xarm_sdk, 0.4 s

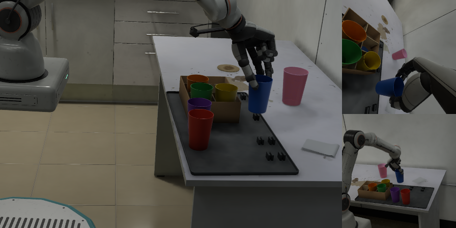R 787 -10 176, 40 -23 -89, 50 86 1, 63, tips 21 24 176, 34 108 178, 9 109 178, -14 59 80, -31 59 73. Camera 452 -1637 739, 4 92 -39, 100 -2 6
arm.set_servo_cartesian([787.3, -10.4, 176.1, 179.7, 27.2, 149.6])
arm.set_gripper_position(392)
arm.move_thumb(21.4, 24.1, 176.3)
arm.move_index(33.8, 108.1, 178.2)
arm.move_middle(9.1, 108.5, 177.8)
arm.move_ring(-13.9, 58.6, 80.3)
arm.move_little(-30.8, 58.7, 72.7)

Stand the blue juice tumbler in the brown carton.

arm.set_servo_cartesian([748.7, 59.7, 231.2, 179.8, 26.9, 148.0])
arm.set_gripper_position(302)
arm.move_thumb(21.6, 33.1, 175.3)
arm.move_index(33.5, 104.1, 177.8)
arm.move_middle(9.0, 103.2, 176.8)
arm.move_ring(-14.5, 61.0, 79.2)
arm.move_little(-30.2, 58.6, 72.4)
